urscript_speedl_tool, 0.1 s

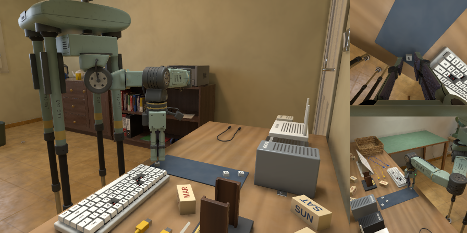R -59 294 718, 0 100 0, 13 0 -99, 26. Base. Camera 1061, 0 23 97, 100 0 0

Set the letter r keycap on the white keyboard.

speedl(in_tool([-0.010, 0.000, 0.050, 0.00, 0.00, 0.00]), a=5)
rq_move(199)
set_base([0.000, 0.000, 0.00])
